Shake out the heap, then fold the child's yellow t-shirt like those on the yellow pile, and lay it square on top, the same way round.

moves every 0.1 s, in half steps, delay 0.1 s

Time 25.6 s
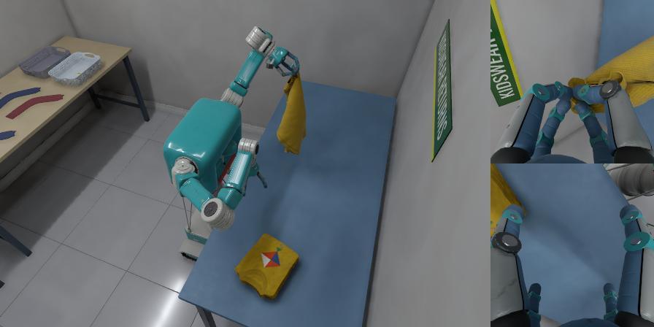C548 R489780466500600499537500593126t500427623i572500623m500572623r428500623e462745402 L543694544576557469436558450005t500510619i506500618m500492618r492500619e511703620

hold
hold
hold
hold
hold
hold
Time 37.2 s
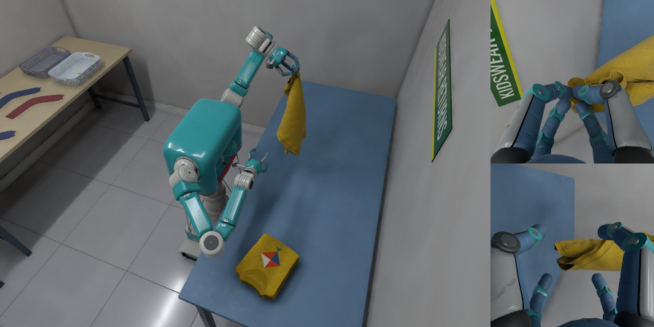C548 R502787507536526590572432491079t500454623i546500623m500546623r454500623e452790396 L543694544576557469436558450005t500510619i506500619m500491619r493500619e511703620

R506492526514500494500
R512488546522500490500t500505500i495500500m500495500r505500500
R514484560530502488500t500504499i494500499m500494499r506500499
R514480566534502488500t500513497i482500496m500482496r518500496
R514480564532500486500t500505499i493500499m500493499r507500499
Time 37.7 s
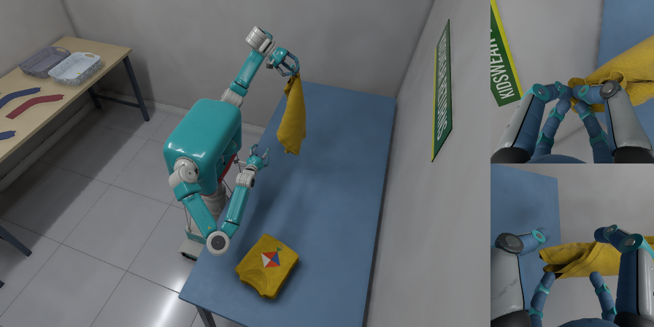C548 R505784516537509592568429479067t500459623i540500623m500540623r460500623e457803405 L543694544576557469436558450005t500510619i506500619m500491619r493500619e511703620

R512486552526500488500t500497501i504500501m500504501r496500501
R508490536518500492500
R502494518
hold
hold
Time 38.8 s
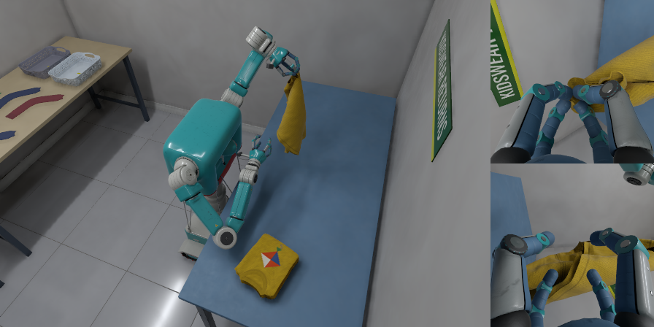C548 R508780527538485591562431463055t500466623i535500623m500535623r465500623e460820421 L543693543576557469436558450005t500510619i506500619m500491619r493500619e511703619

R504494498508502498500t500515495i479500493m500479493r521500493 L498490492
R506492498512504498500t500505499i493500498m500493498r507500498 L500488488
R508492496514504498500t500497501i504500501m500504501r496500501 L500486486
R510490494518506496500 L500484482
R512488496520506496500 L500482478
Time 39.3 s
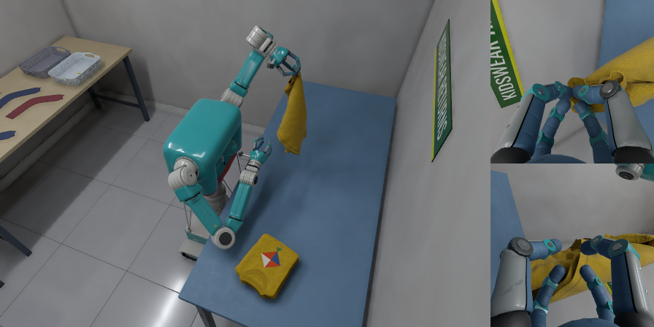C548 R510779526540476589560433455037t500474622i524500621m500524621r476500621e458823423 L543691541576558469436558450005t500510619i506500619m500491619r493500619e511701617

R514486494524508496500 L502480476
R516486494526508496500 L502478474
R518486492528508494500 L502476472
R518484492528508494500 L502474468
R518484494530510494500 L504474468
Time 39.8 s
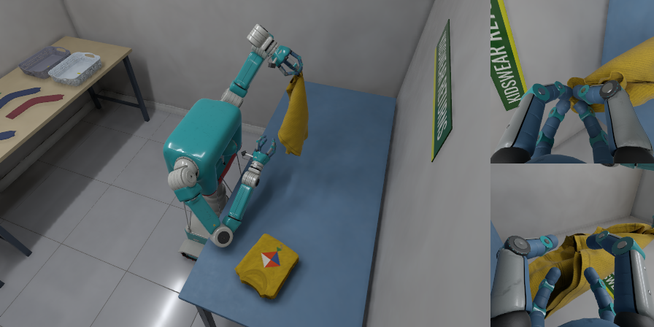C548 R515775524544455578553443437047t500469623i530500623m500530623r470500623e454830430 L544686534576558469436558450005t500510619i506500619m500491619r493500619e510698608

R518482494532510494500 L504474468
R498498500500500500500 L496504508
hold
hold
hold
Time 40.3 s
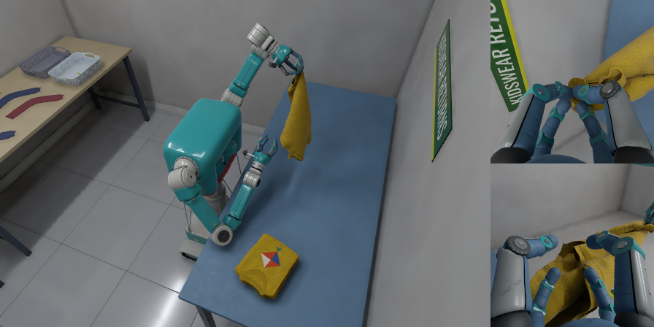C548 R516774524545450574551447432047t500469623i530500623m500530623r470500623e454832432 L545685532576557469436558450005t500510619i506500619m500491619r493500619e510697606

hold
hold
R500498498
hold
hold
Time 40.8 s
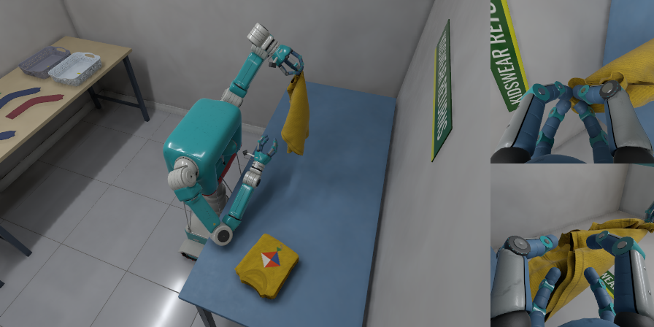C548 R516774524545450574551447432047t500469623i530500623m500530623r470500623e454832432 L545685532576557469436558450005t500510619i506500619m500491619r493500619e510697605

hold
hold
hold
hold
hold
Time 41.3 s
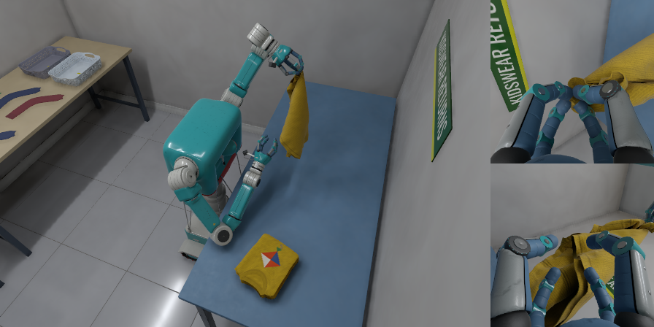C548 R516774524545450574551447432047t500469623i530500623m500530623r470500623e454832432 L545685532576557469436558450005t500510619i506500619m500491619r493500619e510697605

hold
R500494498 L500492498
R500482498e500482498 L498480498e508490494
R498468500e500466498 L498468498e512478494
R498458502e500456498 L498458502e510468494
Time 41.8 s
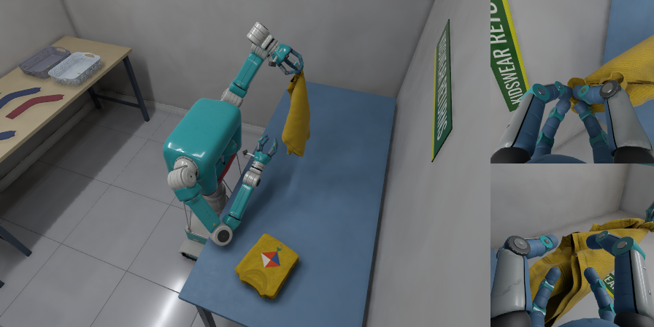C548 R516771523545449573551447432047t500469623i530500623m500530623r470500623e454828432 L545682531576557469436558450005t500510619i506500619m500491619r493500619e511695604

R496448502e500456502 L496448502e506464490
R498444500e502456504 L496444500e504460490
R500454500e500454500 L500452500e504462494
R500458500e500454496 L500458500e504462498
R498458500e498456496 L498458500e504462498
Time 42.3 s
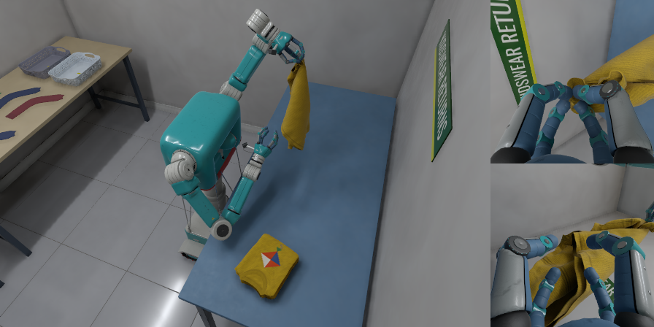C548 R516760523545450574551447432047t500469623i530500623m500530623r470500623e454819433 L544670531576558469436558450005t500510619i506500619m500491619r493500619e512686602

R498458500e500456498 L496456500e504462498
R498460502e500456498 L498458500e504464498
R498458502e500456498 L500458502e504462500
R498456500e500456498 L500456502e504462498
R498458500e500458498 L498456500e504462498
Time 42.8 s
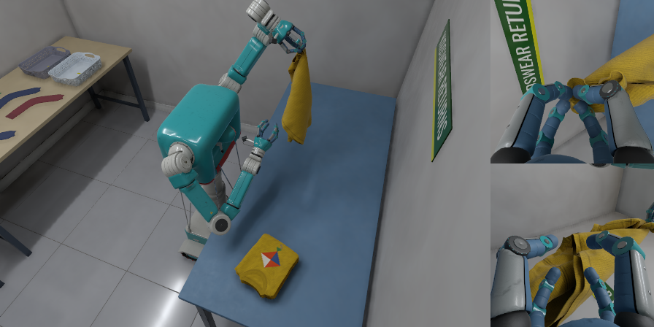C548 R516748523545450574551447432047t500469623i530500623m500530623r470500623e454804432 L545658532576558469436558450005t500510619i506500619m500491619r493500619e513674601

R498458500e500458500 L498456500e504462498
R500458500e498458500 L498460500e506464498
R500462500e498456496 L500464500e508464500
R498472502e498458492 L498472500e510470504
R498486502e498476494 L498484502e508484502
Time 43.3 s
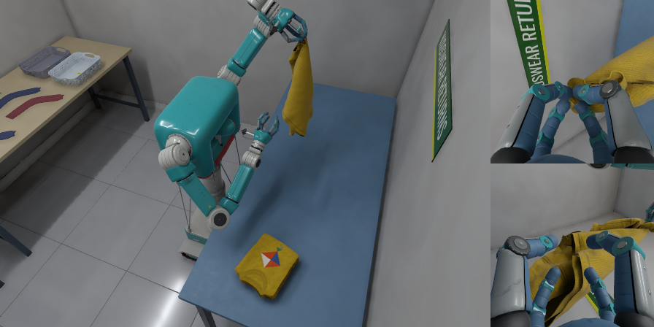C548 R516738523545450574551447432047t500469623i530500623m500530623r470500623e454795432 L545649531576558469436558450005t500510619i506500619m500491619r493500619e514666601

hold
hold
hold
hold
L496496500
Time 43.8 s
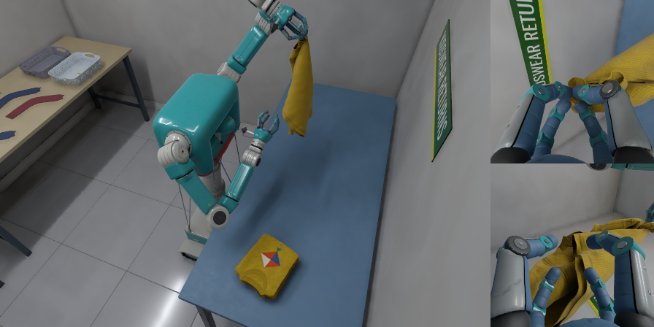C548 R516737523545450574551447432047t500469623i530500623m500530623r470500623e453792431 L545647531576558470436558450005t500510619i506500619m500491619r493500619e515664601

R498496500
hold
hold
hold
hold
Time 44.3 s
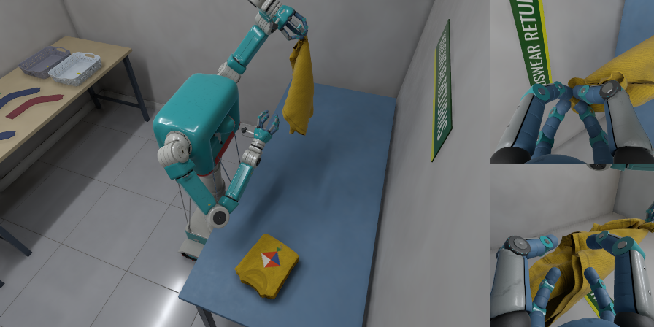C548 R516736523545450574551447432047t500469623i530500623m500530623r470500623e453792431 L545647531576558469436558450005t500510619i506500619m500491619r493500619e515664601

hold
hold
hold
hold
hold
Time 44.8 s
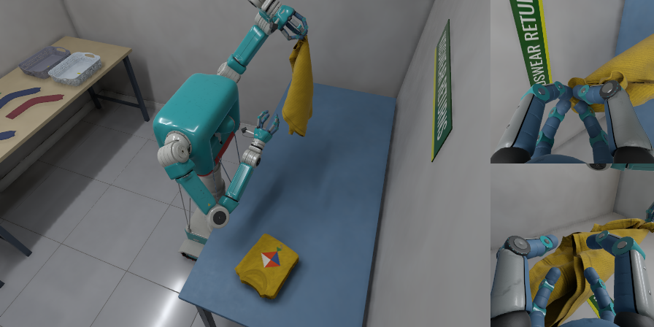C548 R516736523545450574551447432047t500469623i530500623m500530623r470500623e453792431 L545647531576558469436558450005t500510619i506500619m500491619r493500619e515664601

hold
hold
hold
hold
hold
hold
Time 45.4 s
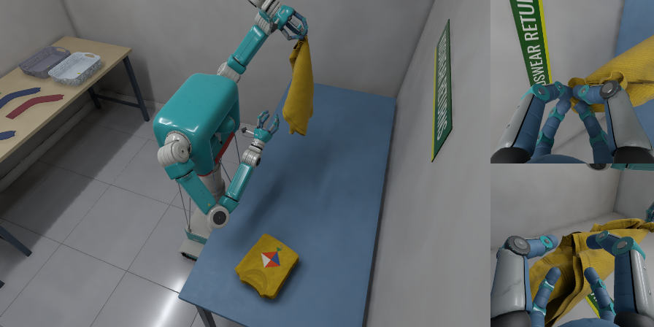C548 R516736523545450574551447432047t500469623i530500623m500530623r470500623e453792431 L545647531576558469436558450005t500510619i506500619m500491619r493500619e515664601

hold
hold
hold
hold
hold
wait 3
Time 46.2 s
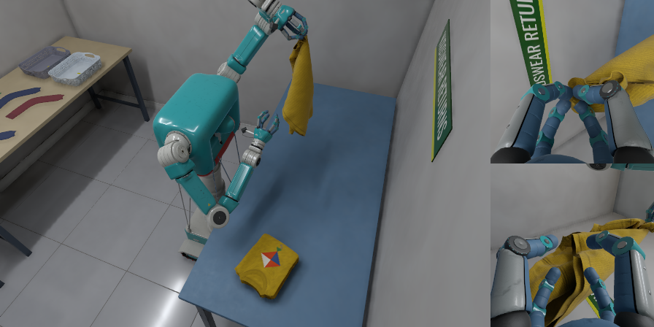C548 R516736523545450574551447432047t500469623i530500623m500530623r470500623e453792431 L545647531576558469436558450005t500510619i506500619m500491619r493500619e515664601

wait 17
R498498502504500498500
R498498504508502496500
R498498506510502496500
R498498506514502496500
R502498508518502494500
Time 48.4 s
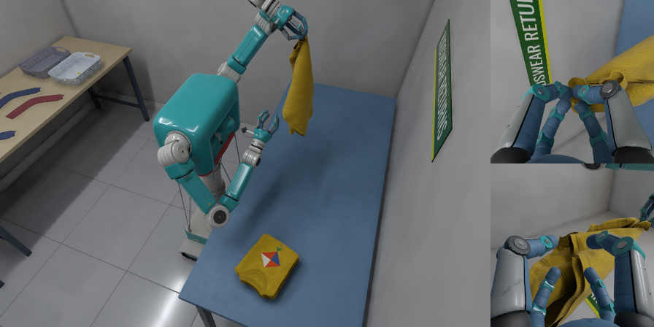C548 R516736524544443569549451428047t500469623i530500623m500530623r470500623e453794434 L545647531576558469436558450005t500510619i506500619m500491619r493500619e515664601

R506500514520502492500
R510498520524502490500
R516496524528504488500
R522496528530504488500
R526496532530504488500
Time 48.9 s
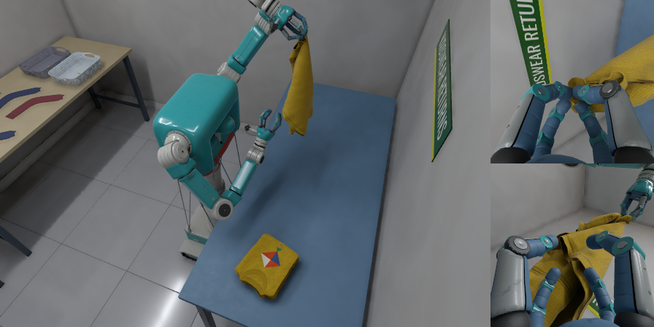C548 R520736528541426554543464417047t500469623i530500623m500530623r470500623e456795442 L545647531576558469436558450005t500510619i506500619m500491619r493500619e515664601

R528494536530504488500
R530492534528504490500
R530490532520502492500
R532488528512502496500
R536484522506500498500
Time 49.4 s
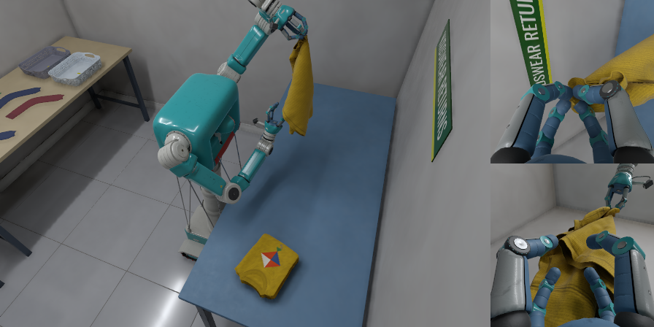C548 R528734537534412533538481410047t500469623i530500623m500530623r470500623e465793462 L545647531576558469436558450005t500510619i506500619m500491619r493500619e515664601

R540482516502500500500e534468522
R536482514e536464510
R528486512e532466504
R514490506
hold
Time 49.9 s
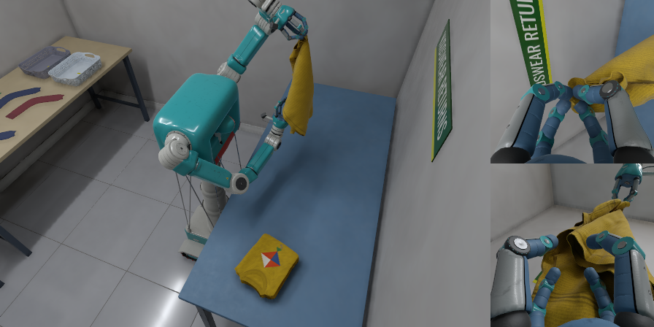C548 R537731540534411532538482409047t500469623i530500623m500530623r470500623e474784468 L545647531576558469436558450005t500510619i506500619m500491619r493500619e515664601

R498498500
hold
hold
hold
hold
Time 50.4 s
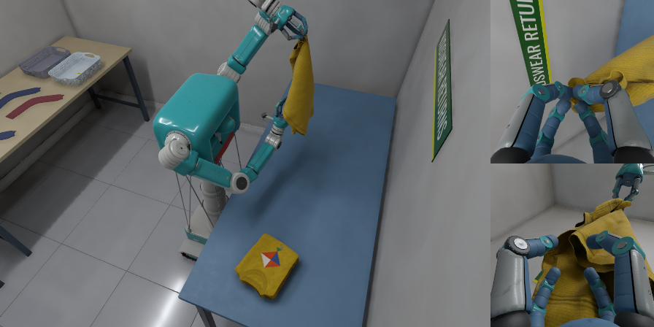C548 R538731540534412532538482409047t500469623i530500623m500530623r470500623e474784468 L545647531576558469436558450005t500510619i506500619m500491619r493500619e515664601

hold
hold
hold
hold
hold
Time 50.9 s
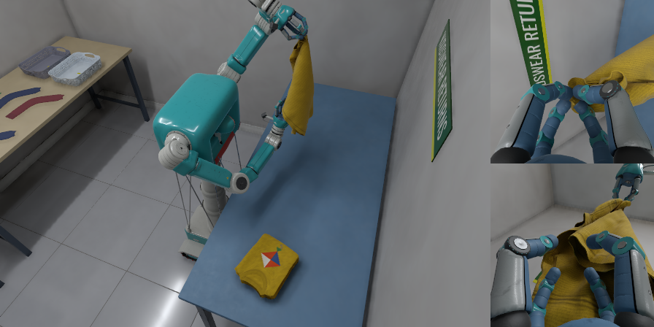C548 R538731540534412532538482409047t500469623i530500623m500530623r470500623e474784468 L545647531576558469436558450005t500510619i506500619m500491619r493500619e515664601

hold
hold
hold
hold
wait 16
R500498500502496502500t500499500i501500500m500501500r499500500
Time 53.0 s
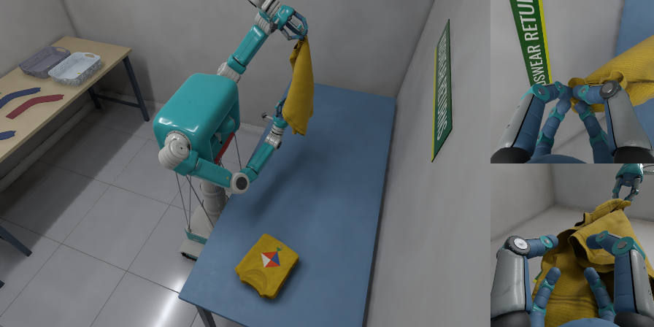C548 R538731540534412532538482409047t500469623i530500623m500530623r470500623e474784468 L545647531576558469436558450005t500510619i506500619m500491619r493500619e515664601

R502498500502492502500
R502496500504490504500
R502496500504488504500
R502496500506484506500
R504496500508480508500
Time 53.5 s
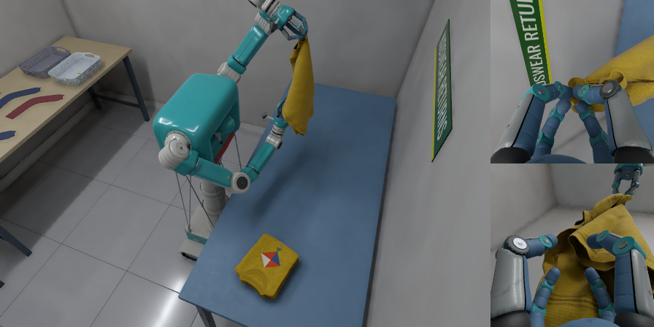C548 R538730540534412532546487412049t500469623i531500623m500531623r469500623e475783467 L545647531576558469436558450005t500510619i506500619m500491619r493500619e515664601

R506494502508476508500
R506492502510474508500
R506488502510472510500
R504486502510472512500
R504486502510472510500
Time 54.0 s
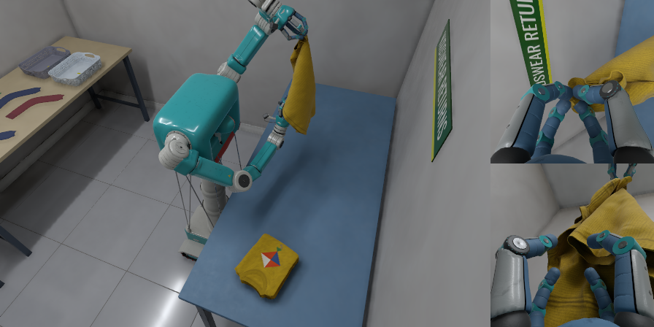C548 R541729540535412532568501427049t500469623i531500623m500531623r469500623e478780467 L545647531576558469436558450005t500510619i506500619m500491619r493500619e515664601

R504484504510474508500
R504480504508478508500
R502476504506484506500
R500464502
R500456502
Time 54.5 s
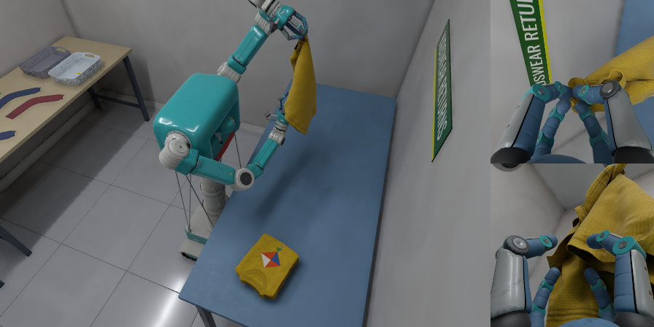C548 R542724541534412532580509440049t500469623i531500623m500531623r469500623e480777467 L545647531576558469436558450005t500510619i506500619m500491619r493500619e515664601

R500456504500500500500
R500464504
R498478502
hold
hold
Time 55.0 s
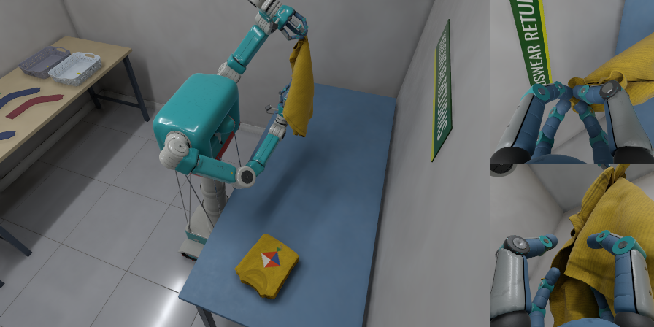C548 R542716542534412532580510441049t500469623i531500623m500531623r469500623e482774468 L545647531576558469436558450005t500510619i506500619m500491619r493500619e515664601

hold
hold
hold
hold
hold
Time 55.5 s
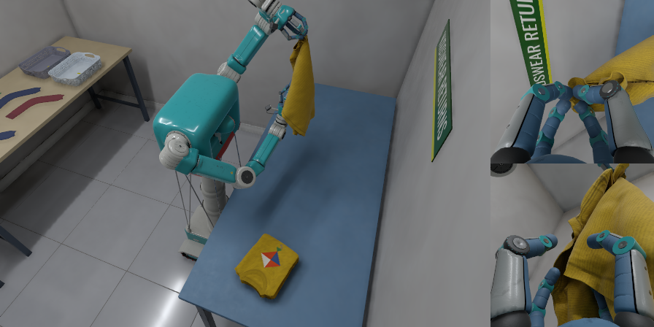C548 R542716542534412532580510441049t500469623i531500623m500531623r469500623e482774467 L545647531576558469436558450005t500510619i506500619m500491619r493500619e515664601

hold
hold
hold
hold
hold
